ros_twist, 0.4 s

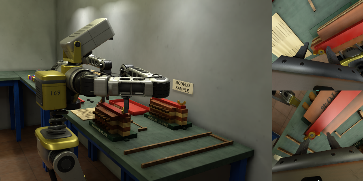R 300 -105 1021, 0 0 -100, 58 82 0, 60. L 301 155 1019, 0 1 -100, -71 -70 -1, 60. Base. Camera -404 -1316 1400, 52 83 -19, 85 -53 3

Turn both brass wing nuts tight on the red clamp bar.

right_twist: {linear: {x: -0.068, y: 0.043, z: -0.001}, angular: {x: 0.01, y: 0.01, z: 0.47}}
right_gripper: {position: 0.060}
left_twist: {linear: {x: -0.057, y: 0.055, z: 0.001}, angular: {x: -0.02, y: 0.01, z: 0.34}}
left_gripper: {position: 0.060}
cmd_vel: {linear: {x: 0.000, y: 0.000}, angular: {z: 0.000}}
